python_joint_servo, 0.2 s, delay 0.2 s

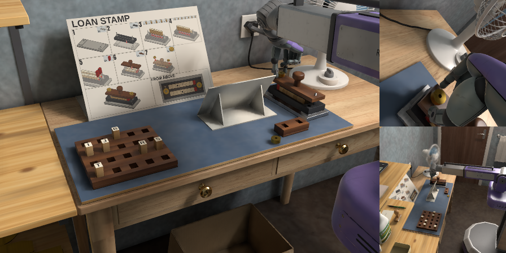R joints 5 83 205 -35 -68 71, 785 -159 95, 0 0 -100, 38 -92 0, 18, tips 15 22 122, 15 73 123, 6 36 87, -8 32 78, -18 32 70. Torso joints 635. Base. Camera -188 558 566, 80 -33 -50, -38 -93 1
arm.servo_j([0.092, 1.457, 0.205, -0.607, -1.195, 1.240])
arm.gripper.move(0.018)
arm.move_thumb(0.015, 0.022, 0.122)
arm.move_index(0.015, 0.073, 0.123)
arm.move_middle(0.006, 0.036, 0.087)
arm.move_ring(-0.008, 0.032, 0.078)
arm.move_little(-0.018, 0.032, 0.070)
torso.move(0.635)
base.move(0.000, 0.000, 0.000)

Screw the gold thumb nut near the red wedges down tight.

arm.servo_j([0.094, 1.454, 0.203, -0.607, -1.181, 1.236])
arm.gripper.move(0.015)
arm.move_thumb(0.015, 0.026, 0.122)
arm.move_index(0.015, 0.072, 0.123)
arm.move_ring(-0.008, 0.031, 0.077)
arm.move_little(-0.018, 0.032, 0.071)
